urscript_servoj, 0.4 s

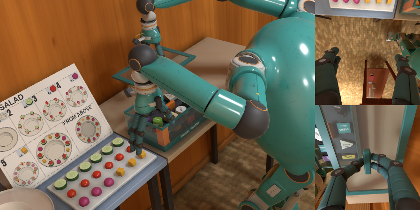R joints 142 5 -100 44 132 -87 65, 467 190 199, 1 0 -100, 100 -2 1, 10, tips 0 -14 145, 12 13 147, -12 13 146. L joints -66 63 106 111 -69 115 -101, 105 577 253, -1 0 -100, -1 -100 0, 126, tips 0 75 145, 12 -74 147, -12 -74 147. Torso joints 433. Base. Camera -584 1210 960, 60 -58 -55, -74 -66 -12
servoj([2.4818, 0.0835, -1.7427, 0.7731, 2.3011, -1.5218, 1.1358]) # right
rq_move(235) # right
set_thumb([0.000, -0.014, 0.145]) # right
set_index([0.012, 0.013, 0.147]) # right
set_middle([-0.012, 0.013, 0.146]) # right
servoj([-1.1438, 1.1003, 1.8547, 1.9429, -1.2049, 2.0014, -1.7617]) # left
rq_move(0) # left
set_thumb([0.000, 0.075, 0.145]) # left
set_index([0.012, -0.074, 0.147]) # left
set_middle([-0.012, -0.074, 0.147]) # left
set_torso([0.433])
set_base([0.000, 0.000, 0.0000])

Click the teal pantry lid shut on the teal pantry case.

servoj([2.5370, -0.0779, -1.6933, 0.7615, 2.3256, -1.4885, 1.2836]) # right
rq_move(255) # right
set_thumb([0.000, 0.010, 0.132]) # right
set_index([0.012, -0.007, 0.138]) # right
set_middle([-0.012, -0.005, 0.138]) # right
servoj([-1.1437, 1.1020, 1.8462, 1.9468, -1.2081, 1.9978, -1.7589]) # left
set_torso([0.435])
